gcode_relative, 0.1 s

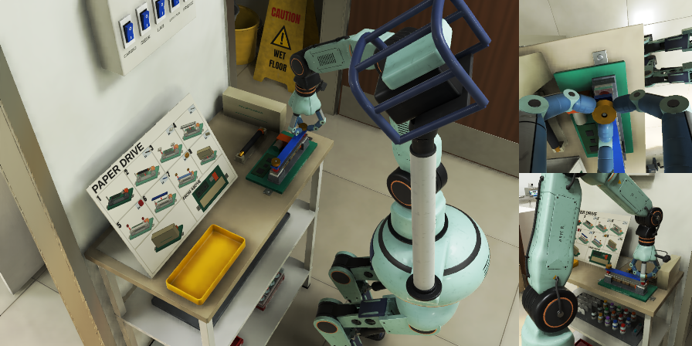R 326 -164 81, 0 0 -100, -65 76 0, 23, tips 0 -21 132, 17 9 133, -16 9 132. Base. Camera -7 1120 1272, 24 -65 -72, -94 -34 0

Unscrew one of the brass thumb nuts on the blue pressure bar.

G91 G1 X0.0 Y0.0 Z0.0 A0.0 B0.0 C-11.1 S30.1
M100 (thumb) 0.0 -2.5 0.0
M100 (index) 2.4 1.3 0.2
M100 (middle) -2.4 1.3 0.2
